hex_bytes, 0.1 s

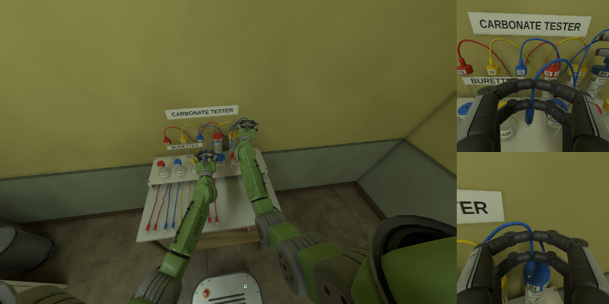R 111 514 709, 15 5 99, 99 -6 -15, 0, tips 18 -10 132, 18 5 132, -18 6 132, -18 -9 132. L -114 579 538, -10 13 99, 100 0 10, 0, tips 18 9 132, 18 -6 132, -18 -10 132, -18 6 132. Base. Camera 827, 0 73 69, 100 0 0

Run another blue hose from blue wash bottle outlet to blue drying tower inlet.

8077F78367FB828803FFF80080080080080F8078008008008008008008067FB8107FB8367F9FFF800800800800800800800800800800800800800800800
